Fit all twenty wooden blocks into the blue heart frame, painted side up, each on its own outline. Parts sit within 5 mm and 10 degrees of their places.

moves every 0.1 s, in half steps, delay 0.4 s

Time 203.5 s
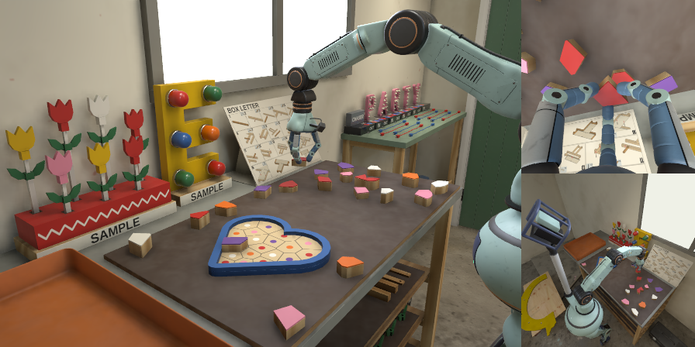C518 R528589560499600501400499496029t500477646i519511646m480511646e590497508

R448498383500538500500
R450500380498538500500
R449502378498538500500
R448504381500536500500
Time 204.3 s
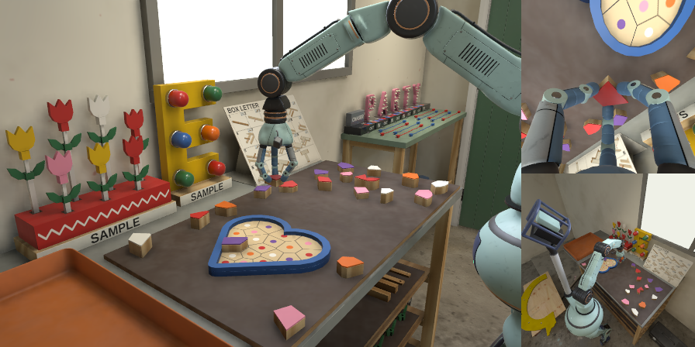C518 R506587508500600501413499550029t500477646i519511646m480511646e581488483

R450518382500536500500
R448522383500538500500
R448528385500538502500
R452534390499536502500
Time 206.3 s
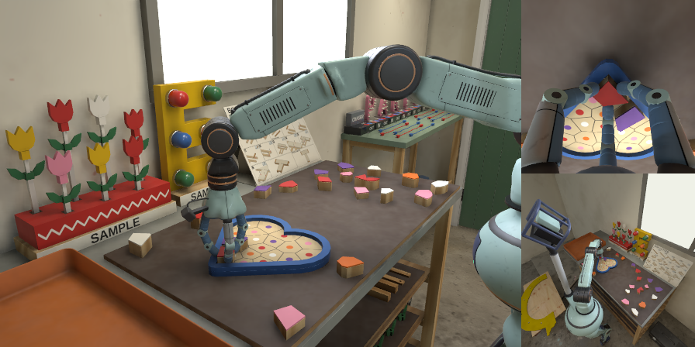C518 R478608444500600500473500596029t500477646i519511646m480511646e560516451

Rt500503499i497498499m503498499
Rt500501500i500500501m501500500
Rt500498500i502501500m498501500
Rt500496500i504502500m497502500
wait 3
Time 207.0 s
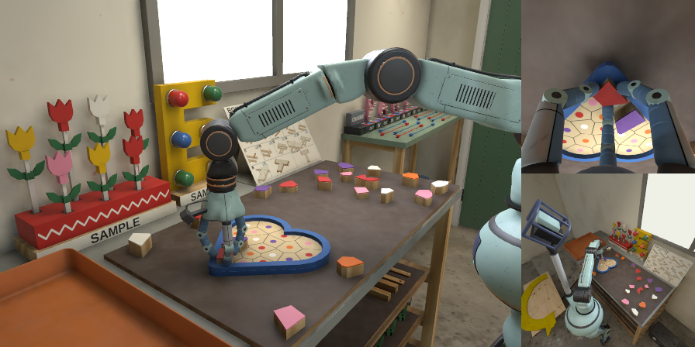C518 R478608443499600500473500596031t500477647i520511647m479512647e560517450

hold
R500488498500502500500t500498500i504502500m498501500
R500470498500508500500i504503500
R513456522500514500500i502502500
R538456559500522500500t500499500
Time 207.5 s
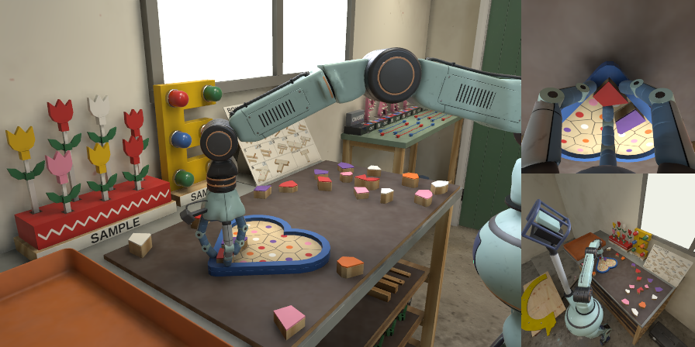C518 R478608443499600500473500596038t500473647i523513647m476513647e560517450

R560462589500528500500
R569474603500530500500
R573486608500528498500
R575492610500528498500
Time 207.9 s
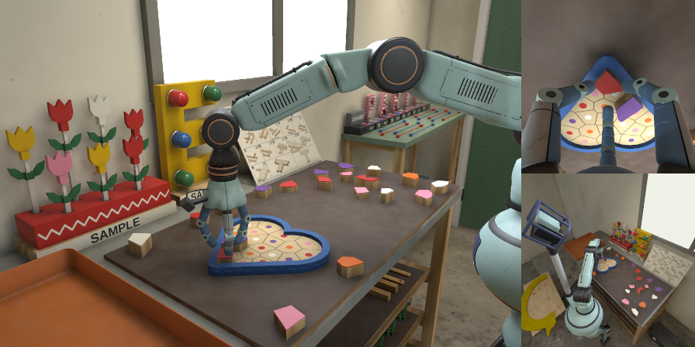C518 R480602447499600500481500598043t500471647i526515647m475514647e561513451

R575492612500530500500
R573492610502528500500
R573496610501528498500
R573498610500528498500
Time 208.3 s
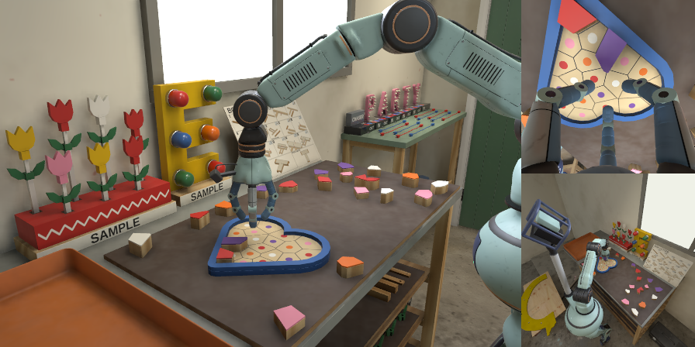C518 R495597469499600500502500600043t500471647i526515647m475514647e570495463

R575498612500528498500
R573498610502530500500
R573500610502530500500
R573502610500528498500
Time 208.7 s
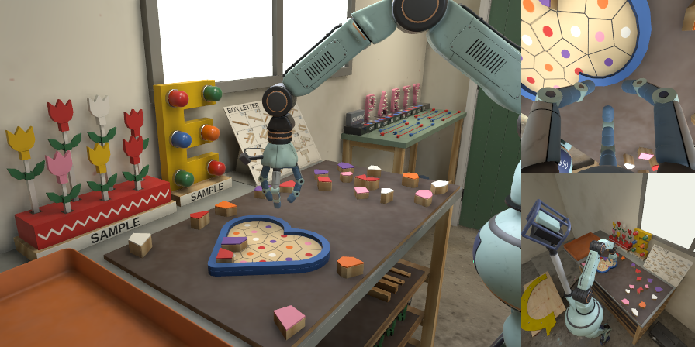C518 R511596493499600500524500597043t500471647i526515647m475514647e580485474

R573502610500528498500
R573502610502528500500
R575504610502528500500
R573506608502528500500
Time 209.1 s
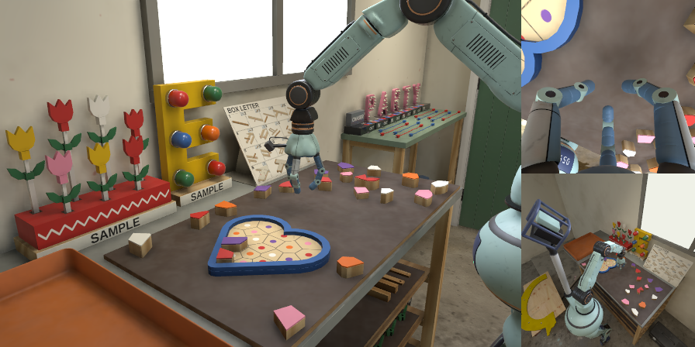C518 R527596518499600500545501589043t500470647i526515647m475514647e589481485

R571506611502528500500
R573508612500530500500
R573512610500530498500
R573514610501528498500
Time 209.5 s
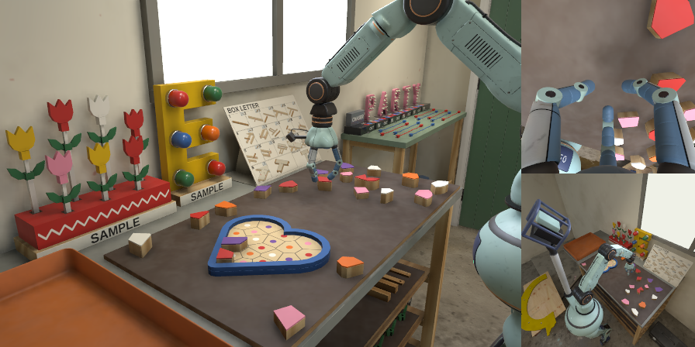C518 R543596542499600500563501578043t500470647i526515647m475514647e596481497

R567516601502526500500
R557518587502524500500
R544520564502520500500
R528518541502514500500
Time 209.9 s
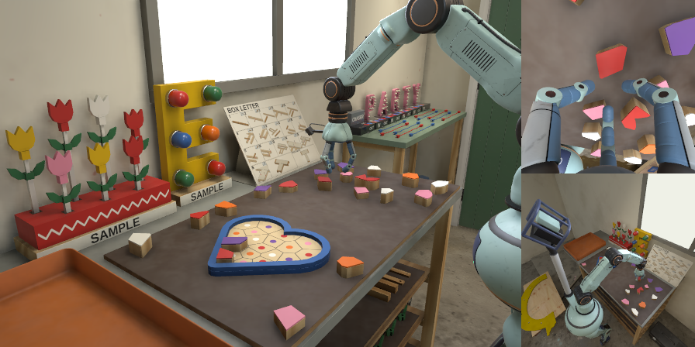C518 R559598566500600499578501562043t500470647i526515647m475514647e603485509

R513512520502508500500
R503506505
hold
hold
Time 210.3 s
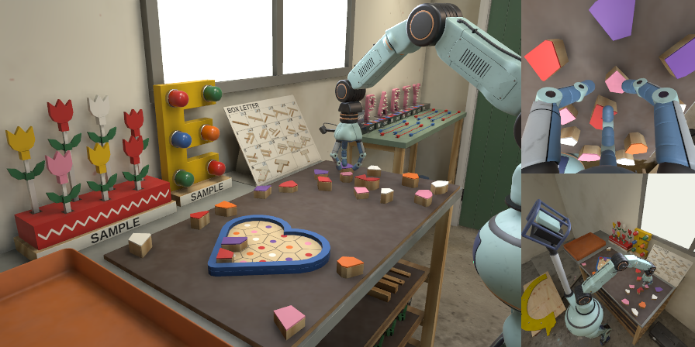C518 R571602583499600500588501548043t500470647i526515647m475514647e608492519

R499506502
R497514505
R497522505
R497526503
R498522500
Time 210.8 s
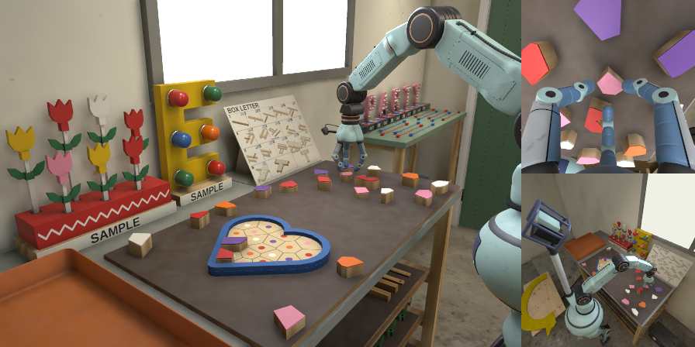C518 R572603585500600500589500546043t500470647i526515647m475514647e608494521

R500514498
R500508498
R500504500
hold
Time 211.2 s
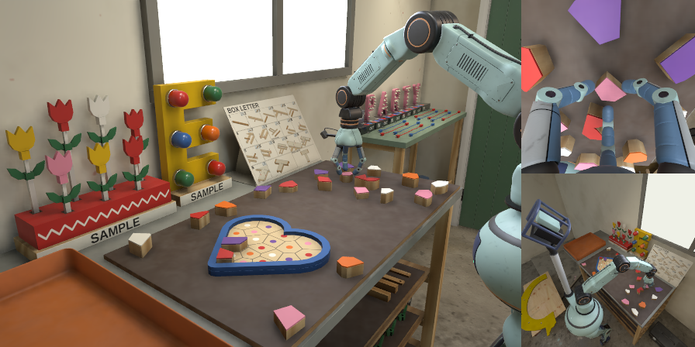C518 R571608586500600500589500546043t500470647i526515647m475514647e607497523

Rt500505500i496497500m505497500
hold
Rt500505500i496497500m505497500
Rt500505500i496498500m505497500
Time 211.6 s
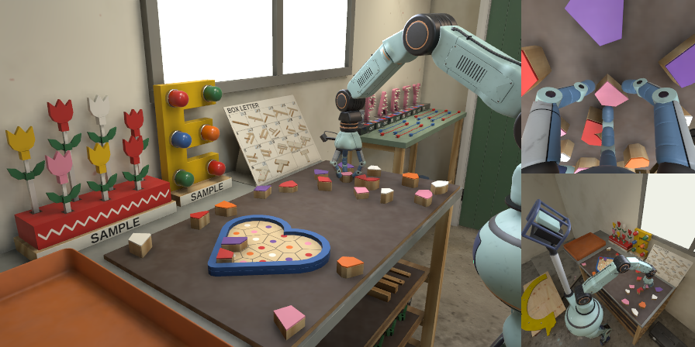C518 R571610585500600501589500546043t500470647i526515647m475514647e607498523

Rt500501500i495498500m501500500
Rt500502499i497498499m504498498
Rt500506498i493496497m508495496
Rt500505498i494497497m507496497
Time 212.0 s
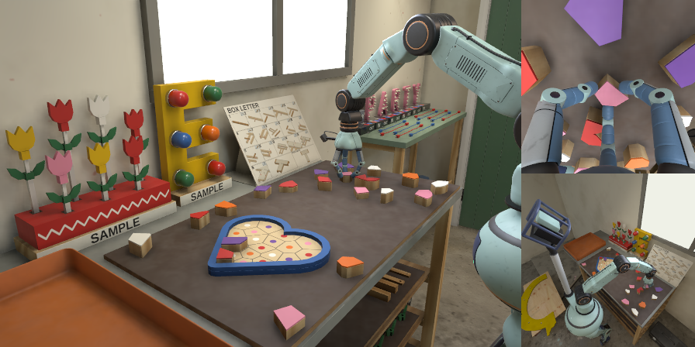C518 R571610585500600501589500546033t500476647i522513647m479512647e607498523

Ri496498498m505497498
Ri496498498
Rt500503499m506497498
Ri495497498
Rt500504499
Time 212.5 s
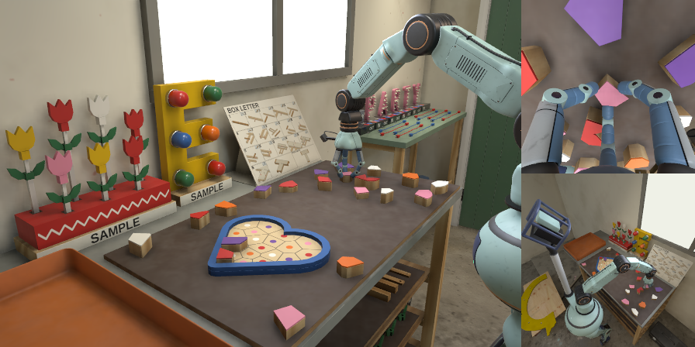C518 R571610585500600501589500546031t500476647i521512647m480511647e607498523

R500496500500498500500
R500480500500490500500i494498498
R497460495500478500500t500504498m506496497
R483438471500460500500i494497498
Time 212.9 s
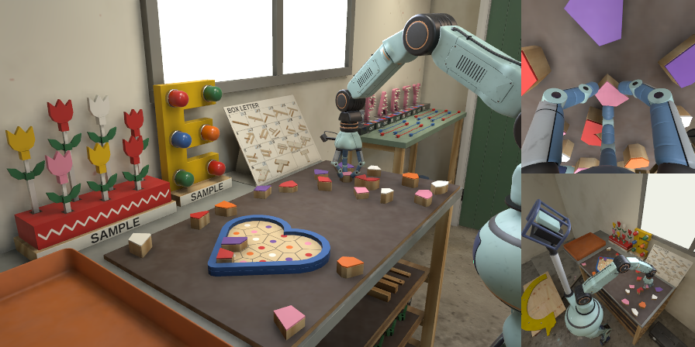C518 R571610585500600501589500546032t500476647i522512646m480512647e607498523

R466428440500446500500
R451438413500440500500t500505498m507496497
R439458395498438500500i493497497
R435472390498438500500
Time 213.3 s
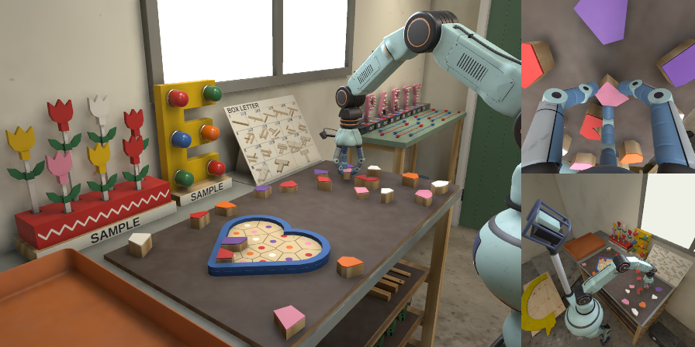C518 R571605585500600501585500553031t500477647i521512646m480512647e608496522

R435480388500438498500
R432484384500438498500
R432486386498438500500
R433490388498440500500
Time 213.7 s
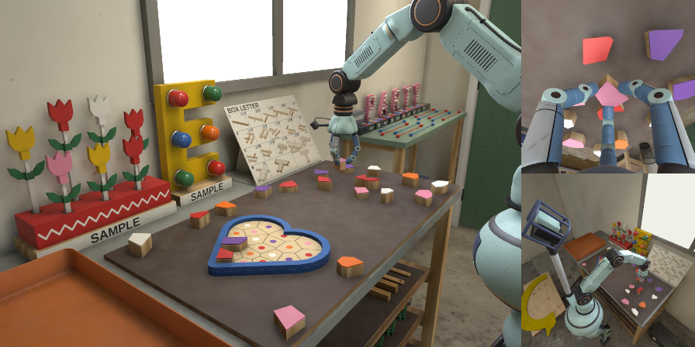C518 R561593568499600501554500584031t500477646i521512646m480511646e606483509

R435492388498440500500
R434494386498440500500
R432496386498438500500
R432500386498438500500
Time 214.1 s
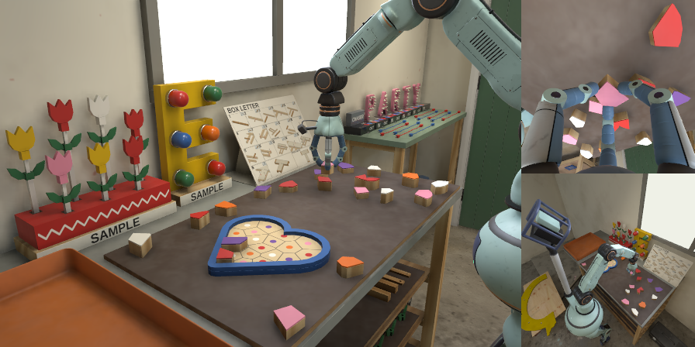C518 R546589543500600501510499599031t500477646i521512646m480511646e601477496

R432500386498440500500
R433502388498440500500
R432504386498438500500
R433506388500440500500
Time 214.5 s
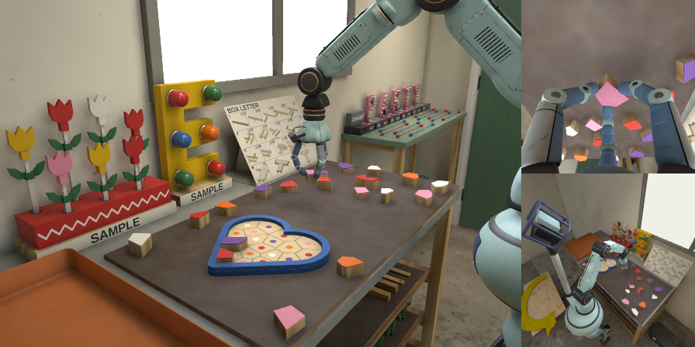C518 R532588518500600501464499593031t500477646i521512646m480511646e595475485

R435508388500438500500
R432512386499438502500
R433514388499440502500
R433520388498440500500
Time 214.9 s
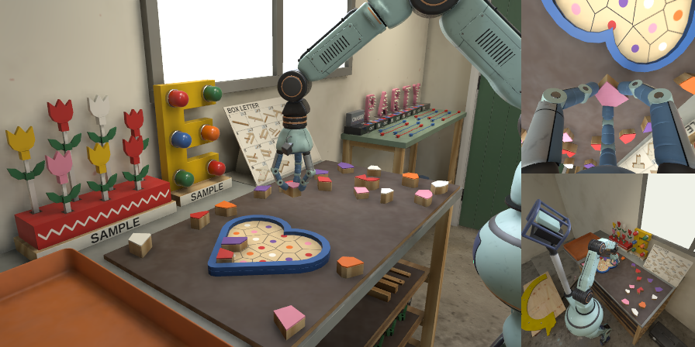C518 R517588493500600500426500568031t500477646i521512646m480511646e587478475

R436524392498440500500
R445530404498442500500
R456532424498450500500
R473530453500464502500
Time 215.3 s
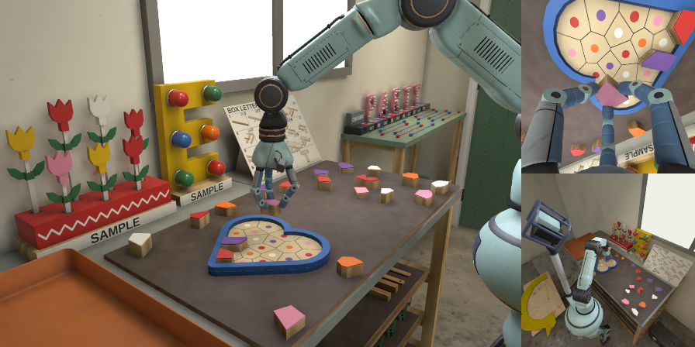C518 R502590469500600501404499527031t500477646i521512646m480511646e578485464

R486524476500478502500
R494512493
R498504499498498500500
hold
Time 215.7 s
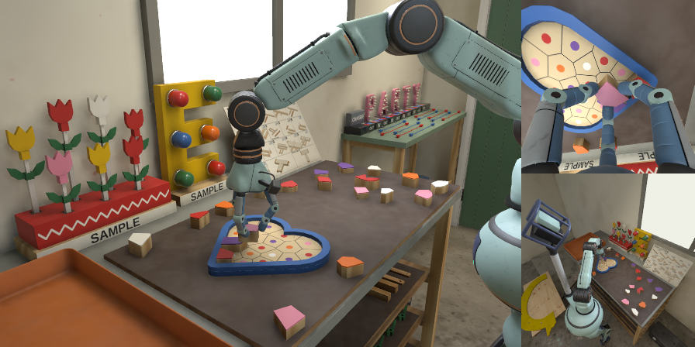C518 R490596448500600500401500485031t500477646i521512646m480511646e569497454

hold
R500502502
R499508502
R498520500
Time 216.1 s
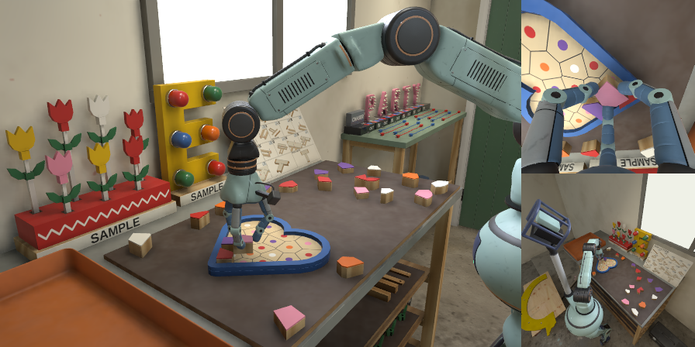C518 R488600445500600500403500475031t500477646i521512646m480511646e567500452

R500528500
R500528500
R500524500
R497514497
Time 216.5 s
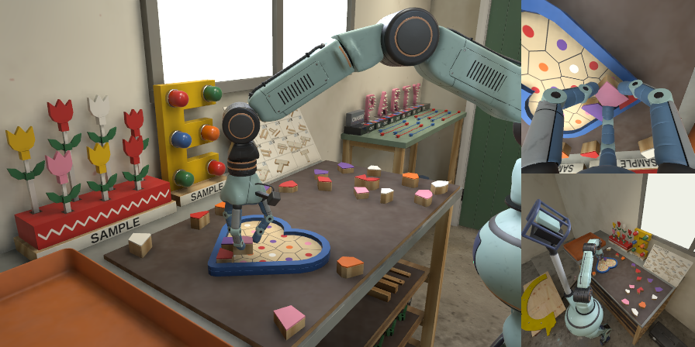C518 R488601445500600500403500475031t500477646i521512646m480511646e567501452

R497506495
R497502497
hold
hold
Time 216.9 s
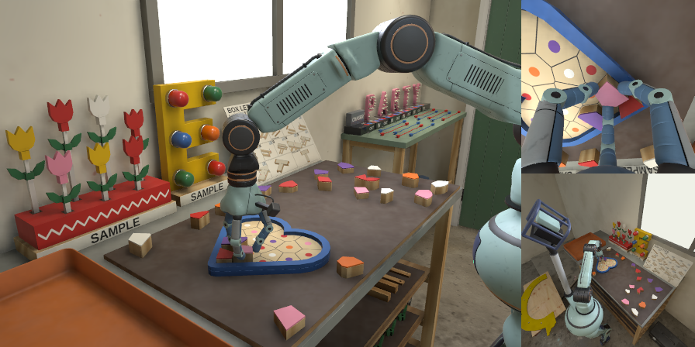C518 R488606445500600500403500475031t500477646i521512646m480511646e565504452

Rt500504499i495498498m505496498
Rt500501500i498499500m502499500
Rt500499500i501501500m499501500
Rt500497500i503502500m497502500
hold
Rt500498500
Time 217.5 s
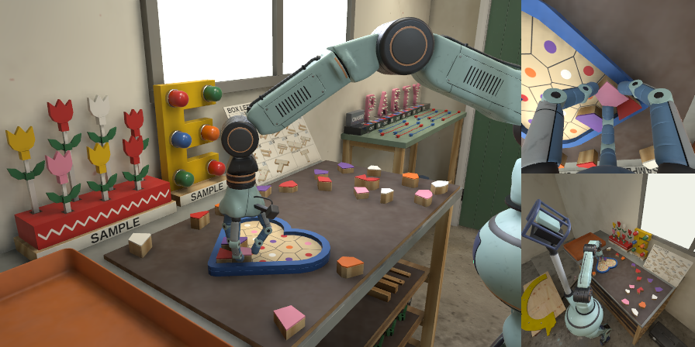C518 R488607444500600500403500475031t500477646i521512646m480511646e565505452

Rm498501500
Rt500499500
R500498500t500494500i504503500m495503500
R500482500500502500500t500488500i510506500m490506500
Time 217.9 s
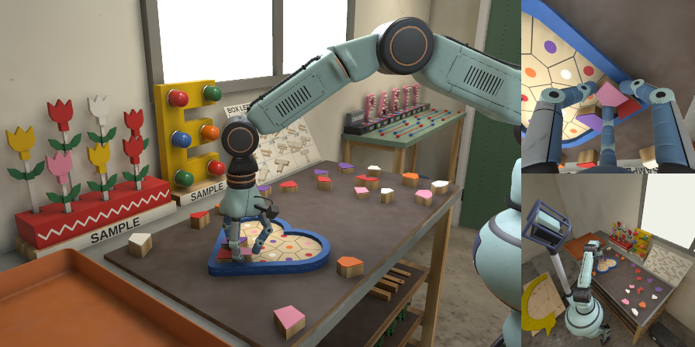C518 R488607444500600500403500475038t500474647i524514646m477513647e565505452

R505464503500506500500t500489500
R534454523500512500500
R566454544500516500500
R588466562500518500500
R601480571500518500500
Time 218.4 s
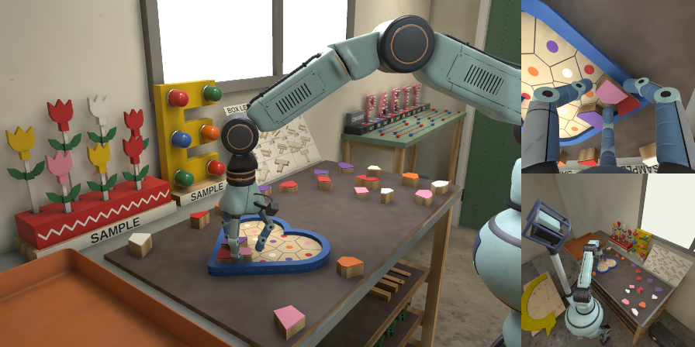C518 R488604444500600500403500476054t500465647i530518646m470517647e565504452

R603488572500518498500
R606492574501518498500
R608494574501518498500
R606496574500518498500
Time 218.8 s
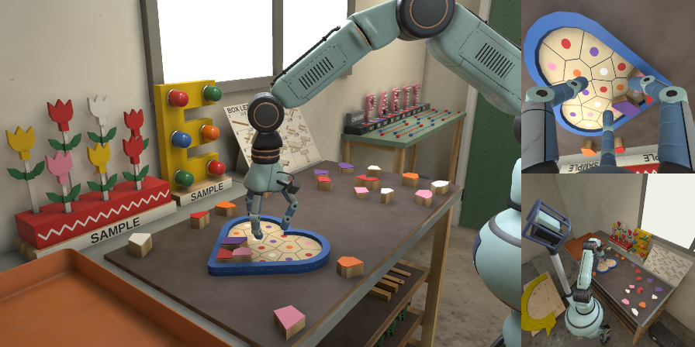C518 R503596455499600500401499488063t500460647i534520646m466519647e574489456

R606496574500518498500
R606498574501518498500
R605500572501518498500
R603502572500518500500
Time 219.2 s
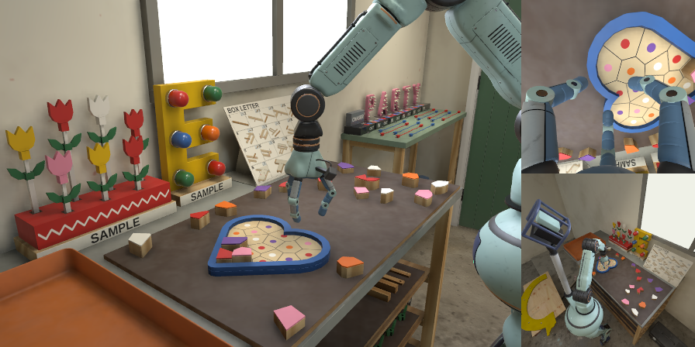C518 R526595470499600500400499502063t500460647i534520646m466520647e588475464

R603502572500518500500
R606502574501518498500
R606504574501518498500
R604506574501518498500
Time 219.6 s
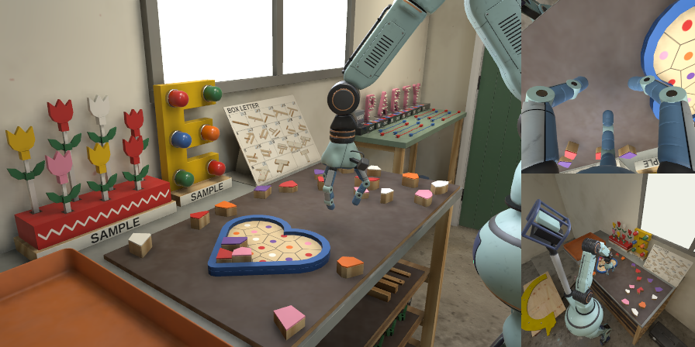C518 R549595486499600500401499515063t500460647i534520646m466520647e601466471

R604506574501518498500
R603508572500518498500
R606510574500516498500
R601512573502516500500
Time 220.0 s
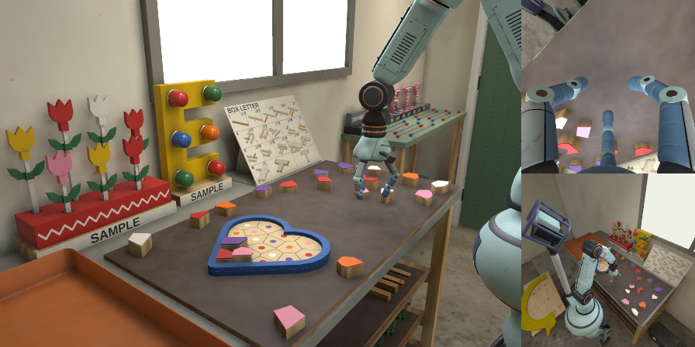C518 R572595503499600500404499528063t500460647i534520646m466520647e613461477

R601518573502518500500
R599522571501518498500
R586524562501516498500
R568524552501514498500
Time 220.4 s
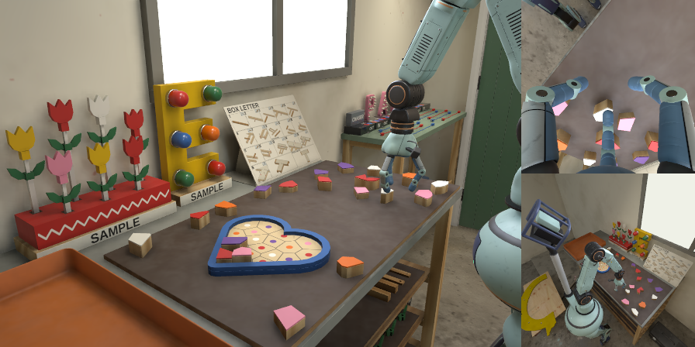C518 R594597518499600499409499540063t500460647i534520646m466520647e622460483

R545524535501510498500
R525520519501506498500
R511510510
hold
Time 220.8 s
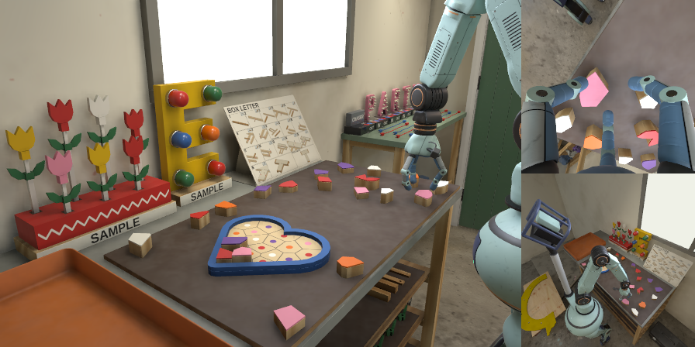C518 R614602532499600500415499552063t500460647i534520646m466520647e628462493

R498500500500500500500
hold
hold
R499506502
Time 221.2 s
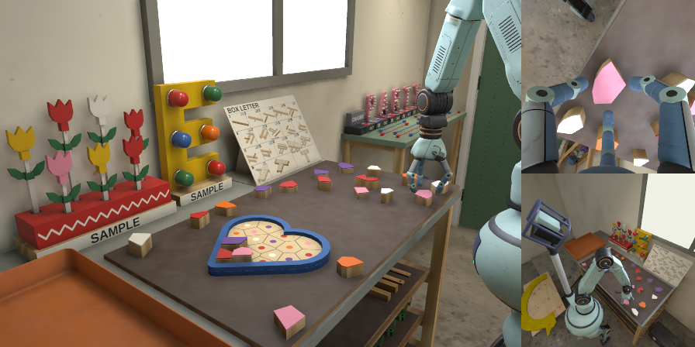C518 R620605536500600500417500555063t500460647i534520646m466520647e630465498

R497512505500502500500
R497518505
R499520502
R500516500
R500510500
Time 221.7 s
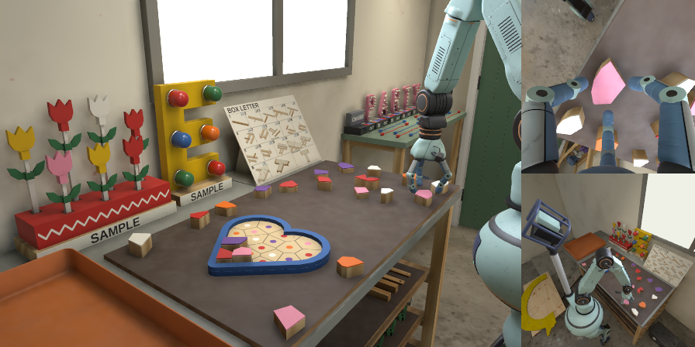C518 R619606536500600500417500555063t500460647i534520646m466520647e629465499

R500506498
hold
hold
Rt500505500i496498500m505497500
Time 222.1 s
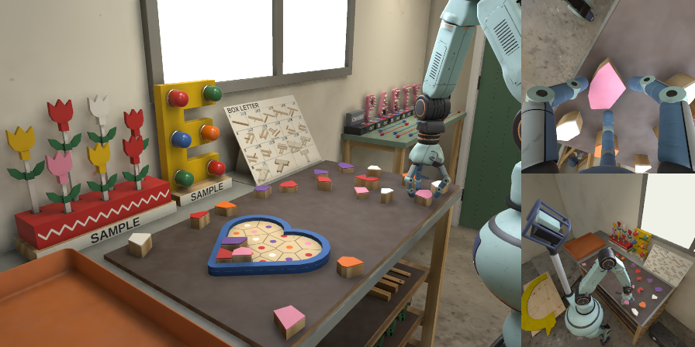C518 R619610537500600500417500556063t500460647i534520646m466520647e628467502

hold
Rt500505500i496498500m505497500
Rt500505500i496497500m505497500
Rt500502500i496497500m502499500
Rt500502499i498498499m503498499
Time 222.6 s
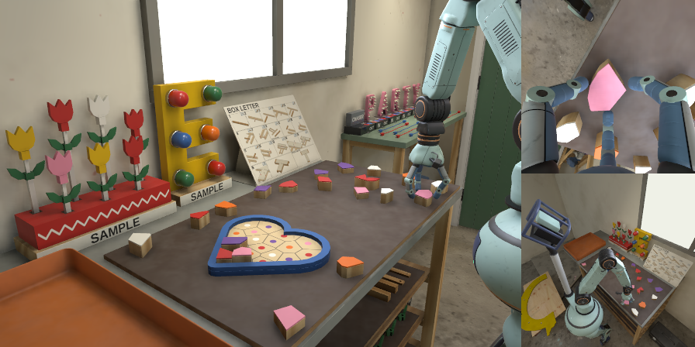C518 R619610537500600500417500556061t500461647i533520646m467519647e628468503

Rt500505498i494496498m507496497
Rt500506498i493496498m508496497
hold
hold
R500480500500496500500m506496498
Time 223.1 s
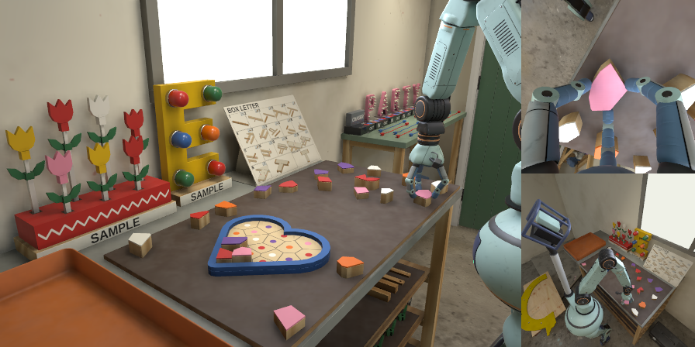C518 R619610537500600500417500556052t500466647i530517647m471517647e628468503

R498456499500490500500
R477434483500482500500
R450422462500476500500
R423434442500474500500
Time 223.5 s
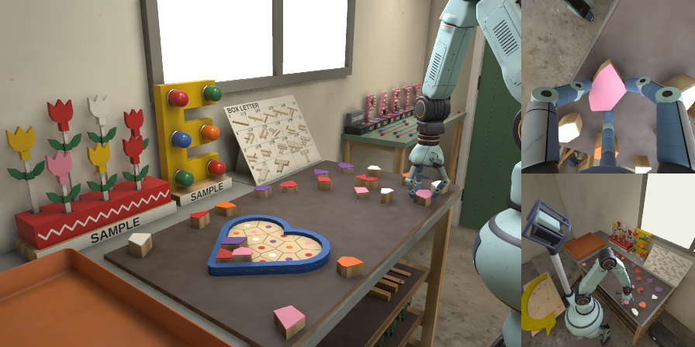C518 R619610537500600500417500556051t500466646i530517646m472516646e628468503

R403456428500474500500
R395472422498474500500
R394482422498474500500
R391488421498472500500
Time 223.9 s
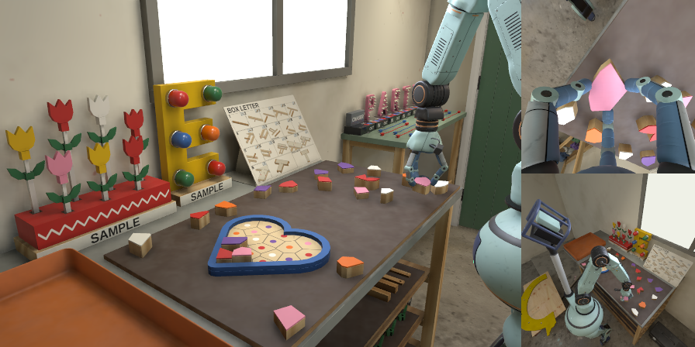C518 R614597533500600500411499545051t500466646i530517646m472516646e630460490

R391492419499472502500
R390496417499474502500
R391500419499474502500
R389506419498472500500
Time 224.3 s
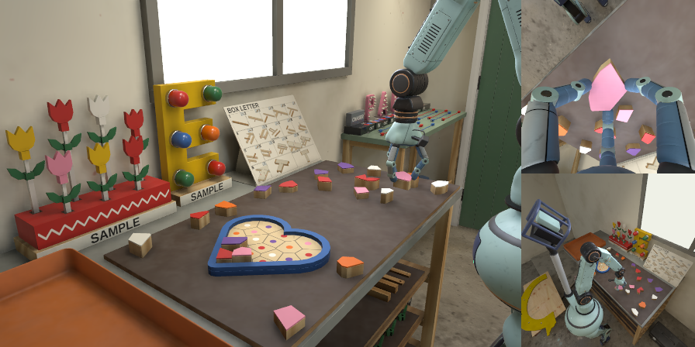C518 R592589516500600501404500527051t500466646i530517646m472516646e626457478

R389510419498472500500
R389514419499474502500
R391518419499474502500
R393524420498474500500
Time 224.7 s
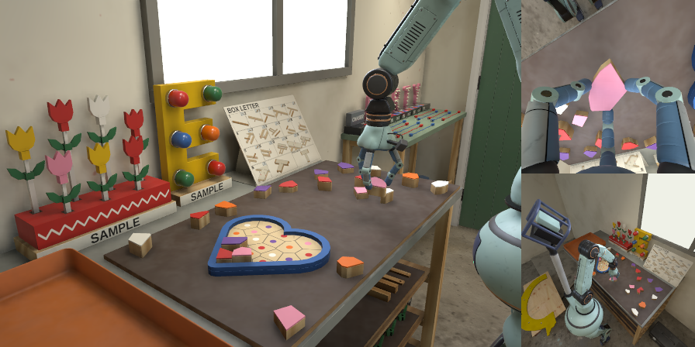C518 R568588499500600501400500507051t500466646i530517646m472516646e617459473

R396532424498474500500
R409542435499476502500
R429546449499478502500
R455540467499484502500
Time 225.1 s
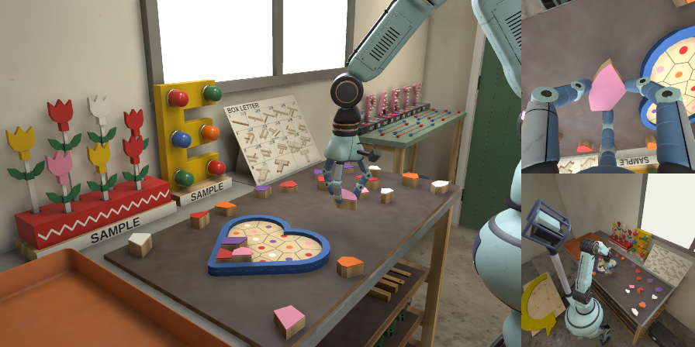C518 R545590481500600501401500487051t500466646i529517646m472516646e603465469

R480532484499490502500
R495518495
hold
hold
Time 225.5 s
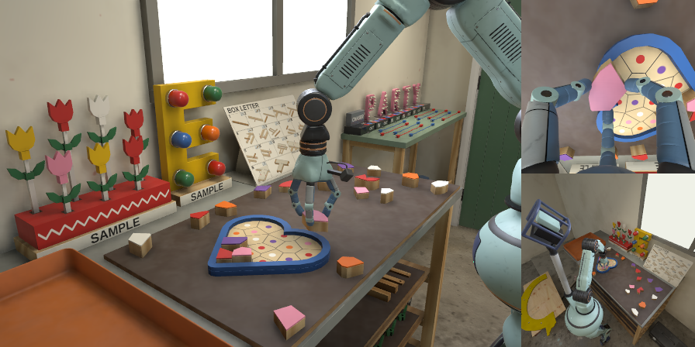C518 R525598467500600501405501469051t500466646i529517646m472516646e588475464

hold
R498506499500498500500
R498512499
R498520499
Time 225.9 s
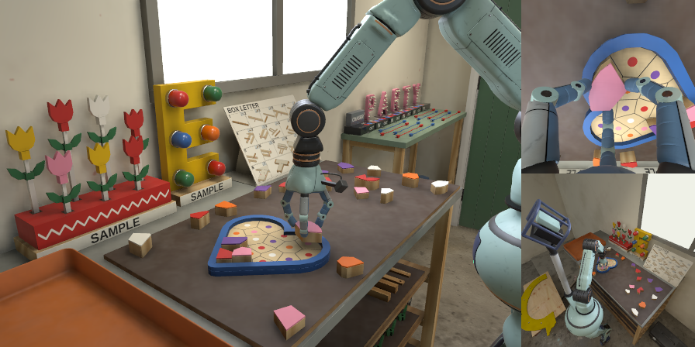C518 R523602465500600500406500465051t500466646i529517646m472516646e584478463

R500524500
R502516501
R505506503
hold
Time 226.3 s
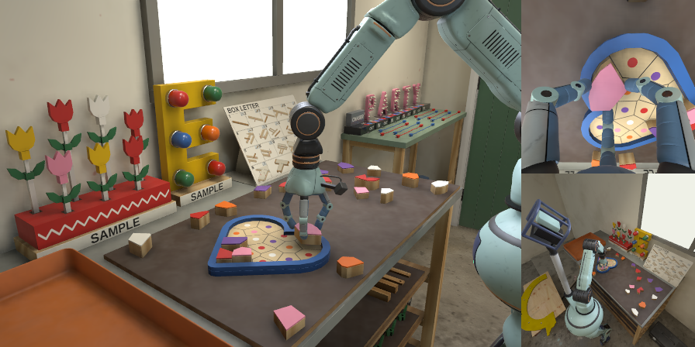C518 R522604465499600500407500464051t500466646i529517646m472516646e583479463

hold
hold
Rt500502499i497498499m504498499
Rt500501500i500500501m501500500
